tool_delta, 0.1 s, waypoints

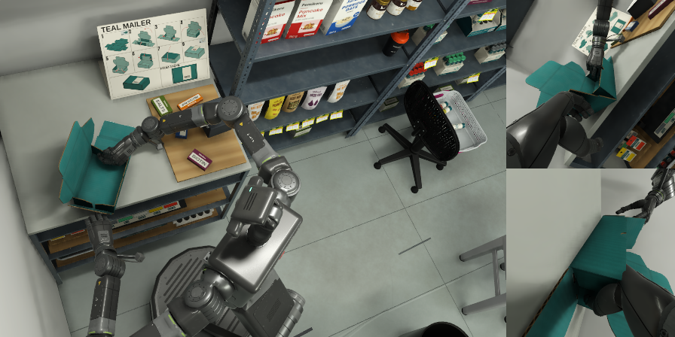R -177 1733 821, -83 54 16, -18 1 -98, 0, tips 14 39 123, 24 52 125, 2 50 125, -10 43 56, -22 42 51. L -152 1702 524, -31 90 30, 13 36 -93, 47, tips 15 -16 125, 21 -78 125, 4 -77 125, -12 -78 121, -27 -80 109. Base. Camera 2620, 20 88 42, 98 -22 0

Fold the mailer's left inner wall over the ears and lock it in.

R510500507499497500501t504522490i497491496m503491494r500500500l501500501 L489467487482504521501t500500500i500501500m500500501r499502501l500500500 B500500500
